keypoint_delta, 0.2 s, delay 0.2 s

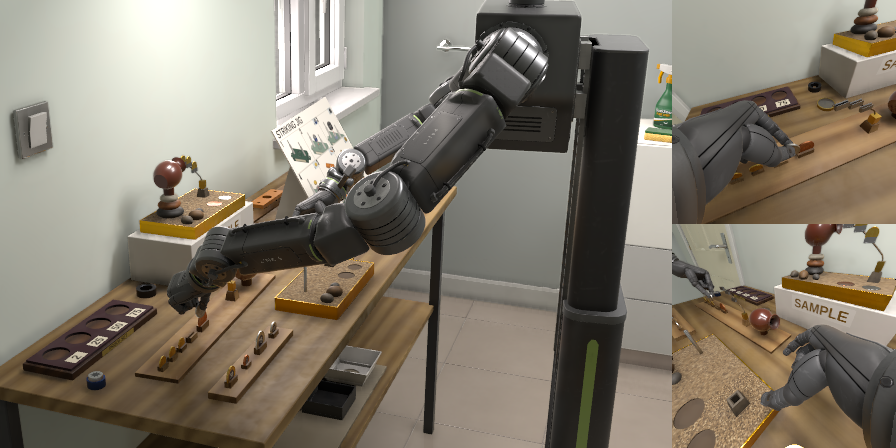R -54 652 1730, 4 74 -67, -100 1 -6, 40, tips 13 3 104, 13 75 105, 5 36 63, -8 34 56, -17 33 50. L -242 648 1383, 17 85 50, 96 -3 -27, 0, tips 12 -33 104, 14 -43 105, 5 -37 53, -8 -34 49, -18 -34 44. Base. Camera 721, 0 34 94, 100 0 0

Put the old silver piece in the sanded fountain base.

R500500500505500501496500500t500500500i500500500m500500500r500500500l499500500 L569466582521497493521502492t503489496i502512495m500500500r500499499l500500500 B500500500
